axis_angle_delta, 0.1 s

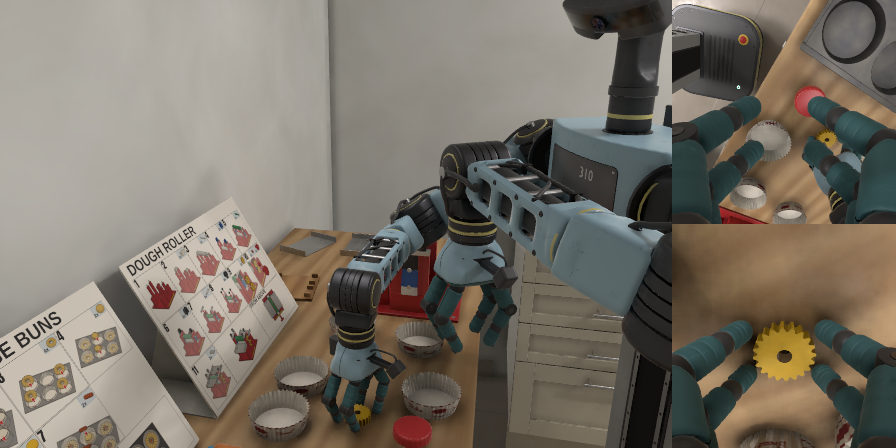R 464 18 15, -1 0 -100, 71 70 0, 42, tips 19 -29 131, 19 29 131, -19 29 131, -19 -29 131. L 332 160 234, 0 0 -100, 98 21 0, 31, tips 19 24 131, 19 -23 131, -19 -23 131, -19 24 131. Base. Camera 546 813 612, -6 -95 -32, -100 7 -2

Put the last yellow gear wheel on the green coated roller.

right position: 0.0 0.0 -0.1; gripper: 4.0; thumb: 0.0 0.2 0.0; index: 0.0 -0.2 0.0; middle: 0.0 -0.2 0.0; ring: 0.0 0.2 0.0
left position: 0.0 0.2 0.0; rotation: 0.10 -0.13 0.99 1.3; gripper: 3.1; thumb: 0.0 0.0 0.0; index: 0.0 -0.1 0.0; middle: 0.0 0.0 0.0; ring: 0.0 0.0 0.0
base: 0.0 0.0 0.0
